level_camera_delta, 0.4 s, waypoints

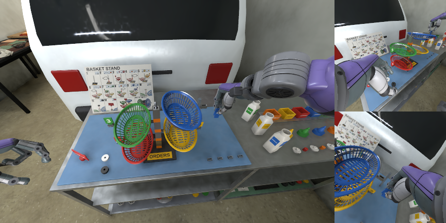R 190 309 335, -5 100 4, -11 -4 99, 0, tips 15 39 124, 24 52 125, 7 52 125, -10 43 56. L -353 340 137, 49 87 -11, -24 1 -97, 40, tips 15 -19 125, 24 -75 126, 6 -75 126, -10 -41 66. Base. Head -6 44. Camera 1387, 0 69 72, 100 0 0

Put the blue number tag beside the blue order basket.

R459455534501500500500t502519492i497491496m498489494r500500500 L500500500500500500501t500501500i500499500m500500500r500500500 B500500500 E499500
